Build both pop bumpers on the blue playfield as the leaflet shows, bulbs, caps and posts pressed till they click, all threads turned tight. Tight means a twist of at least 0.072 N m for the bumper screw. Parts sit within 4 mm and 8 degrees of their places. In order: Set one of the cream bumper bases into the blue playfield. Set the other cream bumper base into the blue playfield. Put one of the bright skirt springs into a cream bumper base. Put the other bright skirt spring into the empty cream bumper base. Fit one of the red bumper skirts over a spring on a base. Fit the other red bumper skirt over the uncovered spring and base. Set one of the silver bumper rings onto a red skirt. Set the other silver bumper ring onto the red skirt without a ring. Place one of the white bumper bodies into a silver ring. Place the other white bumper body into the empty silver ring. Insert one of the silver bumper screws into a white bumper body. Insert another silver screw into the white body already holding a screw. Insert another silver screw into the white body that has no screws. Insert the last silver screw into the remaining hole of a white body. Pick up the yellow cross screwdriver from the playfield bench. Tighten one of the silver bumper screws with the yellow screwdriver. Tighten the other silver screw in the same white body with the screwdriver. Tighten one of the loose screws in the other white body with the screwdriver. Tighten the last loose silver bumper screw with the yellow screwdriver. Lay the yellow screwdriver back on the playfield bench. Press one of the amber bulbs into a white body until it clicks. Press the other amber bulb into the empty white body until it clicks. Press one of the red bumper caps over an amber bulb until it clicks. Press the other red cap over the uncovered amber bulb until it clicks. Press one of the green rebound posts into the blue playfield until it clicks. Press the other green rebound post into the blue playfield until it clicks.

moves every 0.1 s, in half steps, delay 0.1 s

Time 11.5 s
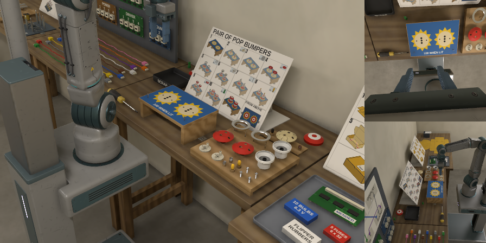C532 R484629588501600501567500426052e433568516

R561512415
R562520417
R561528418e502502486
R559538421e503502490
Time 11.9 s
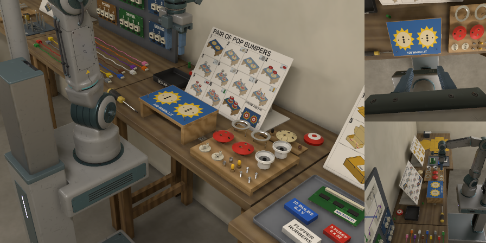C532 R497633570500600501567501426052e431569512

R553546424
R551554430
R546560439
R539566447
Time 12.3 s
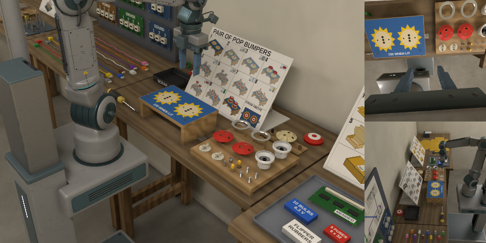C532 R509644554500600500567500426052e432569512

R533568455
R528572464
R523574470500500500500
R519578474
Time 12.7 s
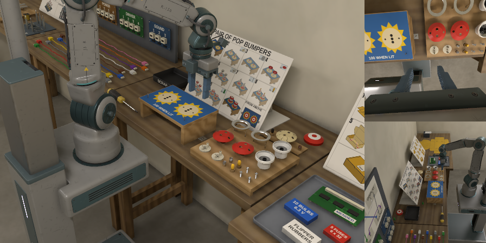C532 R516659544500600500567500426052e437568519

R515580479
R513582485
R509584489501500498500
R508584491
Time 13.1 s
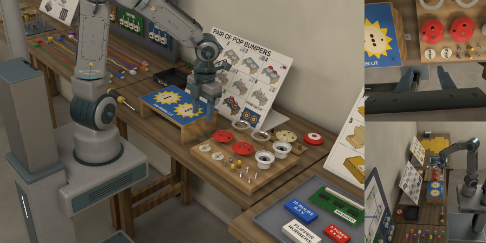C532 R519677540499600500567500426052e445568534

R505580494
R503566497
R500546500
R500522500
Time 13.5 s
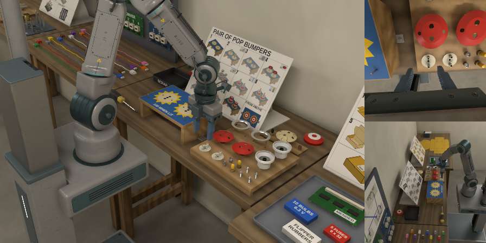C532 R520693538499600500567500426052e457572547

R500506500
hold
hold
R510504498498502499500
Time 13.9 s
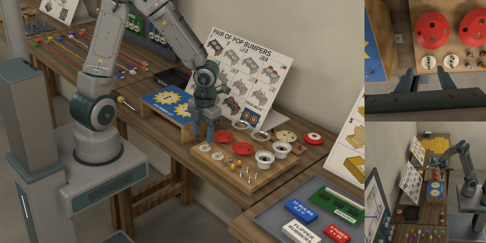C532 R520695538500600500567500426052e459573549

R518508494497504497500
R515518494498504499500
R505524497
R500528500
